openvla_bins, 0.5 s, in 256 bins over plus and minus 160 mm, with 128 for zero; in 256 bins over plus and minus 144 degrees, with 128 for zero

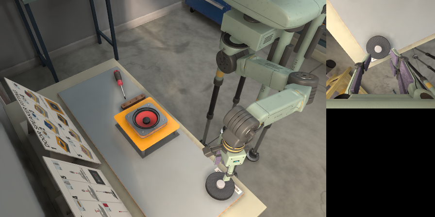R 198 196 878, -1 65 76, -17 -75 64, 50. Base. Camera 921, 0 -66 -75

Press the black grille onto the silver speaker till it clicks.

131 155 152 128 128 128 106 128 128 128
